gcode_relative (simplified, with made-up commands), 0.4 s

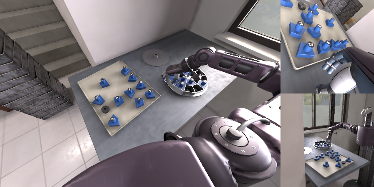R 383 -295 103, 0 0 -100, 62 78 0, 30, tips 12 18 105, 20 61 105, 5 61 105, -8 34 55, -18 33 50. Base. Head -20 57. Camera 115 -27 511, 51 -18 -84, -34 -94 0

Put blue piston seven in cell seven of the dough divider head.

G91 G1 X9.0 Y110.7 Z-0.8 A0.0 B0.0 C21.6 S30.6
